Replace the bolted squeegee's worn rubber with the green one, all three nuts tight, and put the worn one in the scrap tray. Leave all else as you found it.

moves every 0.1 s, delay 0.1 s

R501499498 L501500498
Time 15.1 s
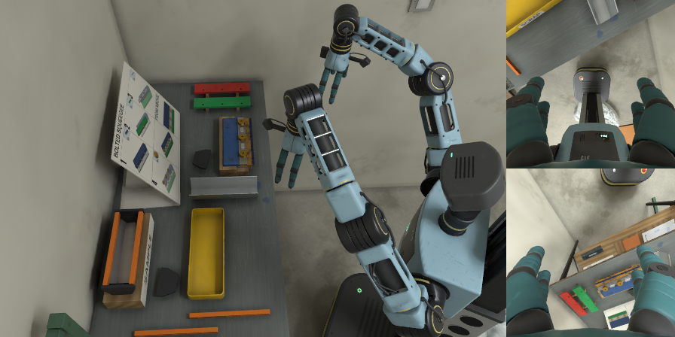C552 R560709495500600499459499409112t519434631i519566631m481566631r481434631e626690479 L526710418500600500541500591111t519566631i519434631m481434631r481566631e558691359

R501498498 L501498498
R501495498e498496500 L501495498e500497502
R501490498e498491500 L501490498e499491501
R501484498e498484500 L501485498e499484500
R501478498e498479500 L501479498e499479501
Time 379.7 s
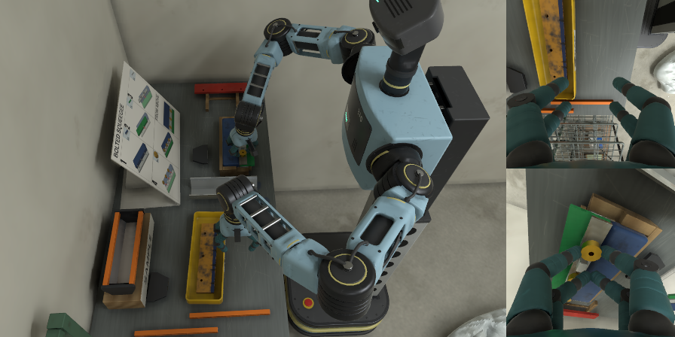C552 R489763475494597525403500477019t519483630i519518631m481506628r481494628e520694531 L490737374500600500600500505054t519535631i519465631m481465630r481534631e539665317

R511500498500575500500
R510500497500575500500
R509500495500575500500
R508500493500575501500
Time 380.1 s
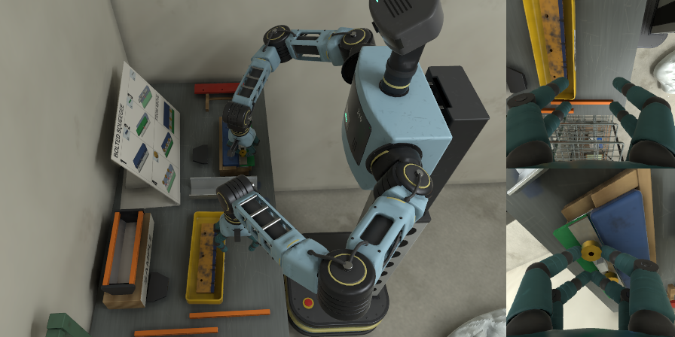C552 R493763474515597521418500558019t519483631i519518631m481506628r481494628e521698529 L490737374500600500600500505054t519535631i519465631m481465630r481534631e539665317

R506500491500575501500
R504500490500575501500
R502500490500575500500
R500500490500575500500
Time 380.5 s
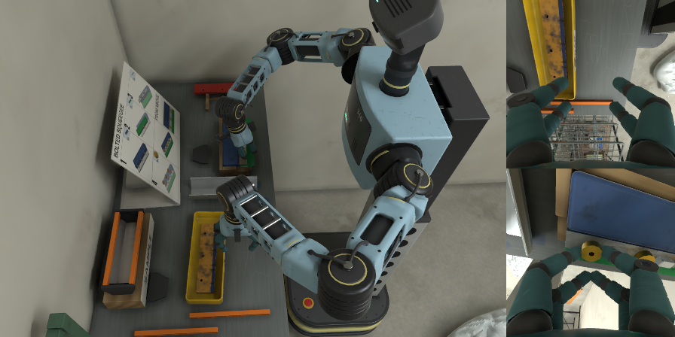C552 R494763471525597503490500599019t519484630i519519631m481506628r481494628e524701532 L490737374500600500600500505054t519535631i519465631m481465630r481534631e539665317

R498500490500575500500
R496500491500575500500e517501517
R494500492500575501500
R493500494499575501500
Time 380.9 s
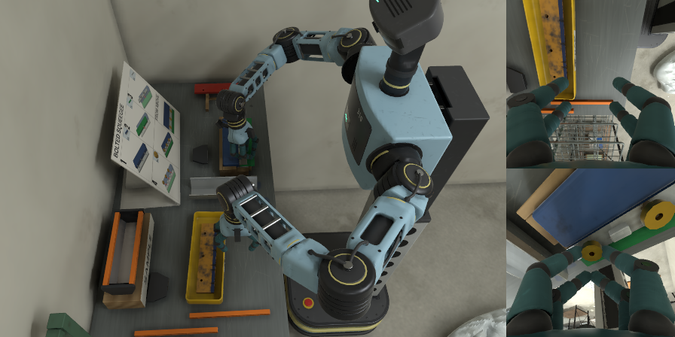C552 R493763467519597483568500573019t519484630i519519631m481506628r481494628e530702537 L490737374500600500600500505054t519535631i519465631m481465630r481534631e539665317

R492500496499575501500
R491500498499575500500
R491500500499575500500
R491500502499575500500t500507498i500484494
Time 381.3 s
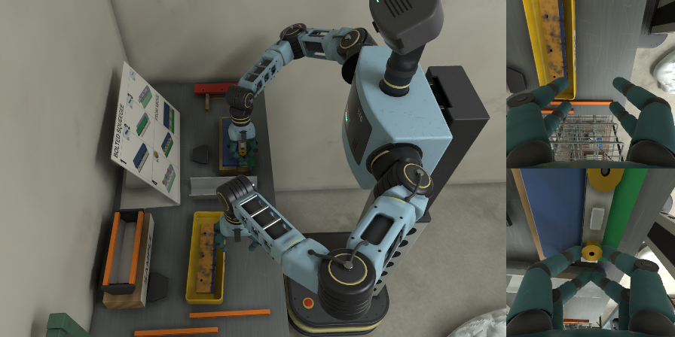C552 R489763466499597475600500497019t519484630i519519631m481506628r481494628e536703541 L490737374500600500600500505054t519535631i519465631m481465630r481534631e539665317

R492500504499576501500
R493500505499572501500
R495500504499552501500
hold
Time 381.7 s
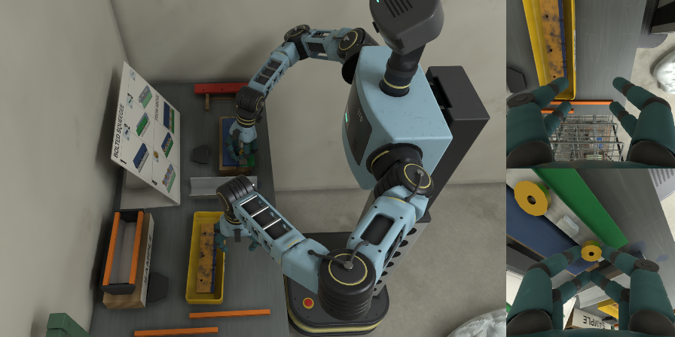C552 R486763468481597482568500427019t519483631i519518631m481506628r481494628e538706542 L490737374500600500600500505054t519535631i519465631m481465630r481534631e539665317

R499500501500511500500i500486495m500497499r500503499
hold
Ri500487495r500502499
Rt500507498
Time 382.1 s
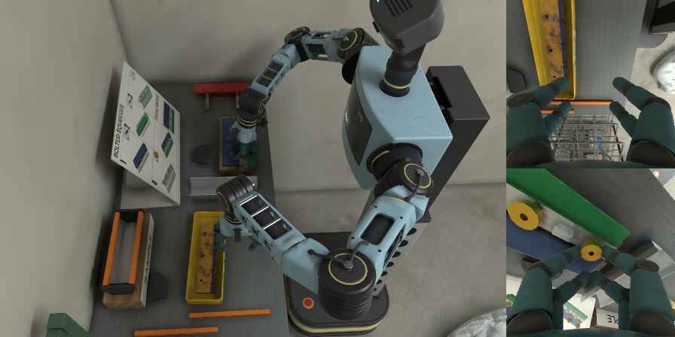C552 R486763468479597485561500420020t518483631i519519631m481507628r481493628e538706541 L490737374500600500600500505054t519535631i519465631m481465630r481534631e539665317

Rt500504499i500493498m500499499r500501499
Rt499500500i500499500m500501500r500501500
Rt500498500i500502500m500502500r500498500
Rt500496500i500504500m500504500r500496500
Rt500492500i500507500m500512501r500488501
Rt500494500i500507500m500513502r500487502
Ri500502500m500512502r500488502
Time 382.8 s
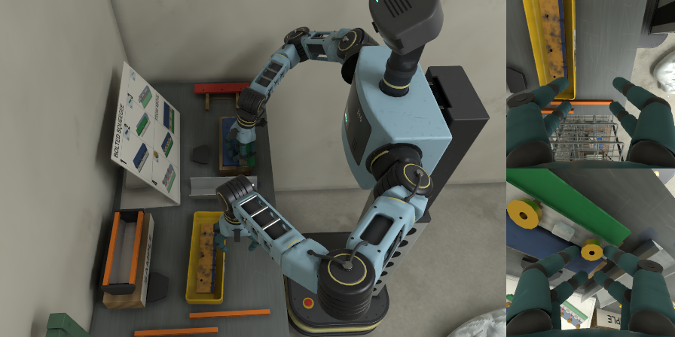C552 R486763468479597484561500421033t518476631i519526631m481516629r481484629e538706541 L490737374500600500600500505054t519535631i519465631m481465630r481534631e539665317

Ri500499500
R502497500501498499500m500504501r500495501
R502493500502495497500m500503501
R502489499504493496500
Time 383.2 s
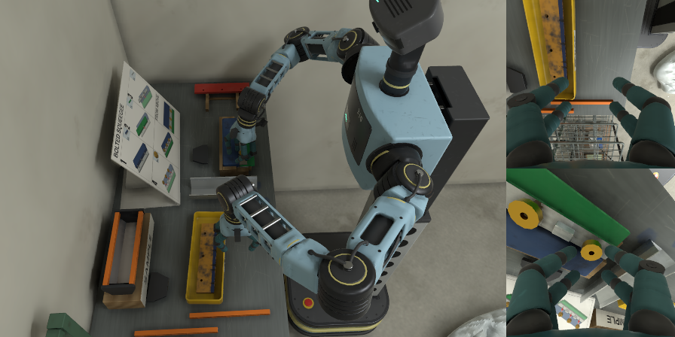C552 R486763468481597485562500422033t518475631i519525631m481523631r481476631e538706541 L490737374500600500600500505054t519535631i519465631m481465630r481534631e539665317

R502487498505492495500
R502489498504493495500
hold
hold
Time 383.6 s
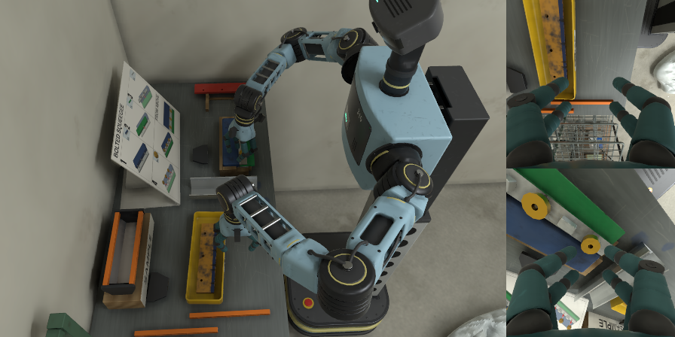C552 R487759468487598488568500427033t518475631i519525631m481524631r481476631e535705539 L490737374500600500600500505054t519535631i519465631m481465630r481534631e539665317

hold
hold
R504499498501478500500t500505500i500495500m500495500r500504500
R506499497502456499500
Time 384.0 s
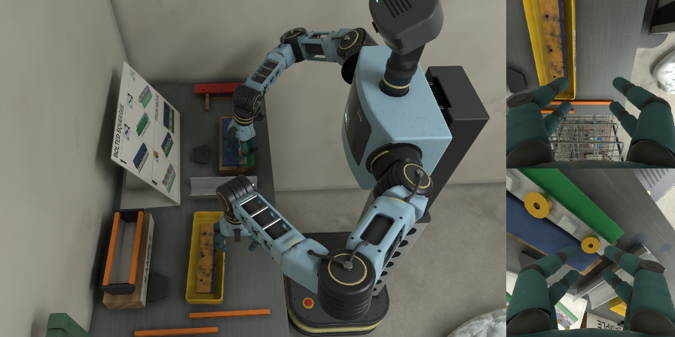C552 R487759467488599488572500430031t518476631i519524631m481524631r481476631e534705539 L490737374500600500600500505054t519535631i519465631m481465630r481534631e539665317

R509499496503438499500t500505500i500495500m500495500r500504500
R509498497503432499500t500505500i500495500m500495500r500504500
R510498498503430499500t500505500i500495500m500495500r500504500
R511498500503430499500t500505500i500495500m500495500r500504500
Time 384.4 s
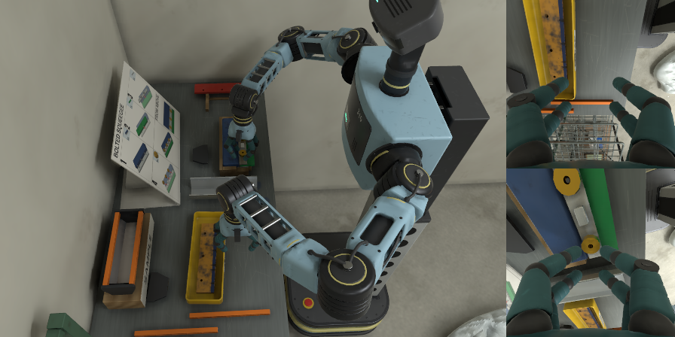C552 R490759466499599486600501496018t518483631i519518631m481517631r481482631e532703538 L490737374500600500600500505054t519535631i519465631m481465630r481534631e539665317

R511499503503430500500t500505500i500495500m500495500r500504500
R511499504502430500500t500505500i500495500m500495500r500504500
R509499506502430501500t500505500i500495500m500495500r500504500
R508499508501430501500t500505500i500495500m500495500r500504500
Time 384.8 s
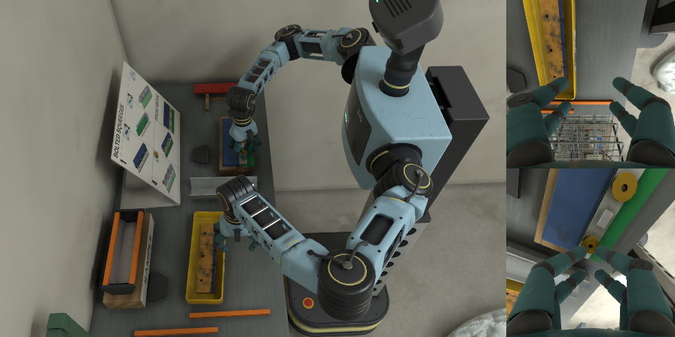C552 R493758467508599492573500568007t518489631i519512631m481512631r481486631e529701537 L490737374500600500600500505054t519535631i519465631m481465630r481534631e539665317

R506499509501430500500t500505500i500495500m500495500r500504500e493490499
R505500510500430500500t500505500i500495500m500495500r500504500e493489499
R502500510500430499500i500495500m500495500r500504500
R500500511500430499500r500504500
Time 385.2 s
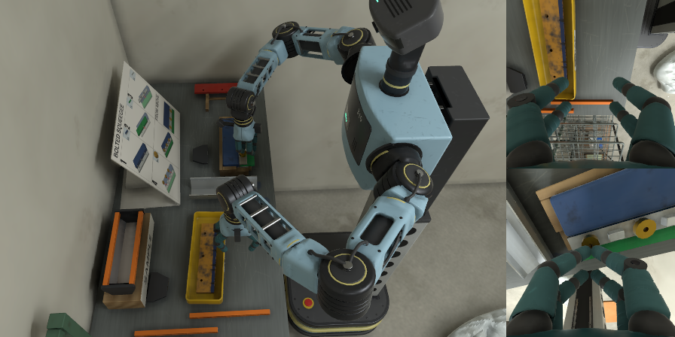C552 R495759471510599500503500600000t518494631i519508632m481506631r481490631e527698537 L490737374500600500600500505054t519535631i519465631m481465630r481534631e539665317

R498500510500430499500r500504501
R496500510500430500500t500506498i500491497m500493497r500506498
R495500508500430500500t500519489i500471482m500473482r500526484
R493500507500430500500t500529480i500459466m500460466r500539468
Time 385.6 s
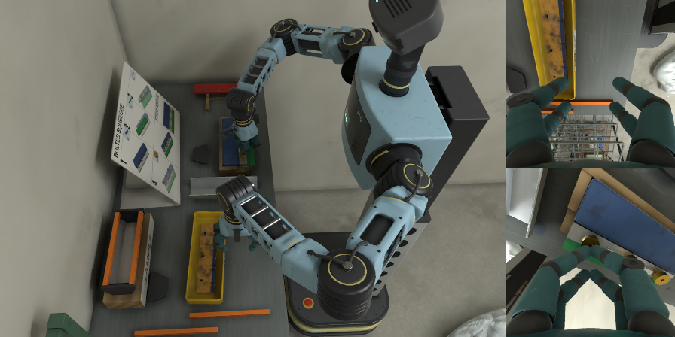C552 R493759474507599507431500572000t518495631i519506632m481504631r481493631e526695537 L490737374500600500600500505054t519535631i519465631m481465630r481534631e539665317

R492500505500430500500t500536468i500452445m500454447r500546449
R491500503500430499500t500538465i500451438m500453440r500547443
R491500501500430499500
R491500500501429500500t501536467
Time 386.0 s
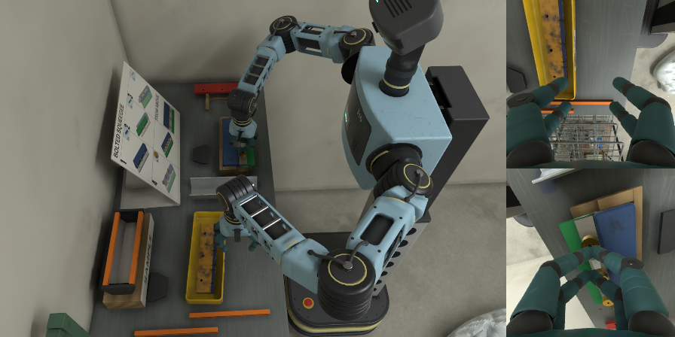C552 R490759475500599510400500501000t518498629i519506632m481503630r481494630e525693537 L490737374500600500600500505054t519535631i519465631m481465630r481534631e539665317

R491500497500429500500
R492501496500433500500
R495506496500452500500
R499510499500478500500
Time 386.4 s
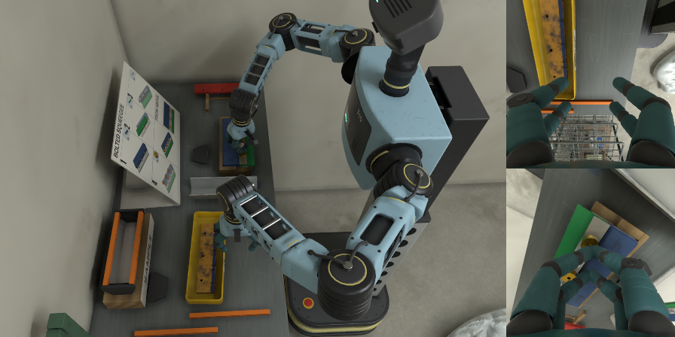C552 R487760474493599508426500433000t519498629i519506632m481503630r481494630e525691537 L490737374500600500600500505054t519535631i519465631m481465630r481534631e539665317

R503509502500515500500t500536467
R507508505500547500500
R510508505501568500500
R512508504501577500500
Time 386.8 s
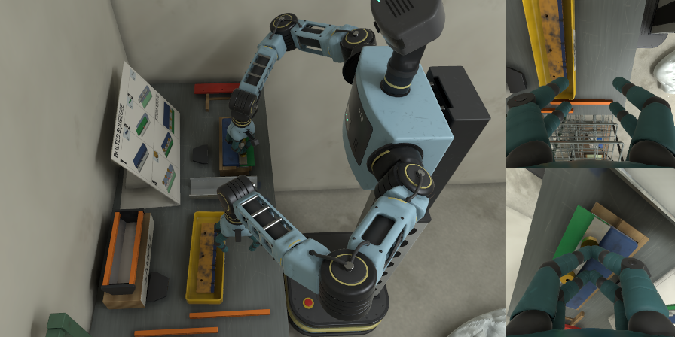C552 R488760474496600508408499460000t519497629i519505631m481503630r481494630e525693537 L490737374500600500600500505054t519535631i519465631m481465630r481534631e539665317

R512507502501580500500i500452439
R513507500501581500500
R512507498501581500500i500452440e502510497
R511507496501581499500
